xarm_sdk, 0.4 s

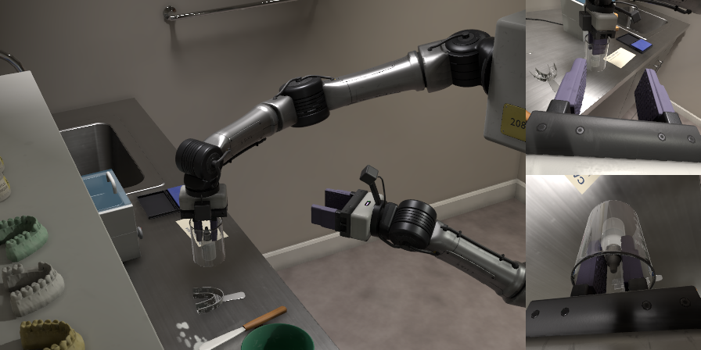R 648 -421 68, 0 0 -100, -78 62 0, 20. L 518 -198 173, 39 -92 0, -92 -39 -1, 56. Base. Camera 1307 625 855, -54 -70 -47, -77 63 -5
right.set_servo_cartesian([648.4, -421.1, 67.8, 179.9, 0.0, -128.5])
right.set_gripper_position(180)
left.set_servo_cartesian([518.1, -197.7, 173.0, -104.4, -89.7, -142.5])
left.set_gripper_position(509)
base.move(0.0, 0.0, 0.0)

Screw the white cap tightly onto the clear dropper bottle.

right.set_servo_cartesian([647.4, -421.0, 70.4, 180.0, 0.0, -128.6])
right.set_gripper_position(280)
left.set_servo_cartesian([518.1, -197.6, 173.1, -104.9, -89.7, -142.0])
base.move(0.0, 0.1, 0.0)
